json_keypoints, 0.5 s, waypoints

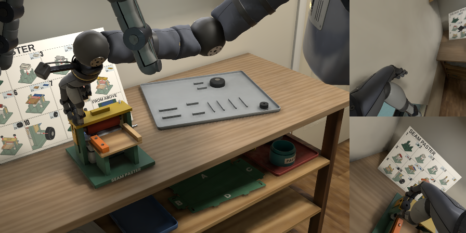R 638 -84 155, 0 0 -100, 70 -71 0, 24, tips 16 27 125, 24 65 125, 6 66 126, -10 43 56, -22 42 50. L 397 465 514, 0 0 -100, -100 0 0, 96, tips 15 12 123, 21 -106 124, 4 -106 125, -13 -107 122, -28 -104 102. Base. Camera 282 738 619, 12 -87 -48, -99 -12 -4
{"right": {"points": [637.6, -84.3, 274.9, 622.4, -68.6, 154.8, 653.4, -100.1, 154.9], "thumb": [15.7, 26.7, 124.9], "index": [24.1, 65.4, 125.5], "middle": [6.4, 66.2, 125.8], "ring": [-10.1, 43.2, 55.8], "little": [-22.0, 41.9, 50.4]}, "left": {"points": [397.3, 464.7, 634.1, 339.2, 464.5, 514.2, 455.2, 464.5, 514.1], "thumb": [15.0, 12.0, 123.1], "index": [21.1, -105.7, 124.2], "middle": [4.0, -106.2, 125.3], "ring": [-12.6, -106.9, 121.5], "little": [-28.2, -104.4, 102.2]}, "base": [0.0, 0.0, 0.000]}

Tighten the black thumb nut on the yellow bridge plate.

{"right": {"points": [637.2, -85.6, 274.0, 611.8, -90.2, 154.2, 661.2, -81.0, 153.9], "thumb": [15.4, 24.0, 123.9], "index": [24.2, 68.3, 125.5], "middle": [6.3, 69.8, 125.9], "ring": [-10.1, 41.0, 60.4], "little": [-21.5, 40.3, 55.0]}, "left": {"points": [397.0, 463.7, 634.4, 339.0, 463.7, 514.4, 455.0, 463.7, 514.4]}, "base": [-0.2, 0.0, 0.000]}
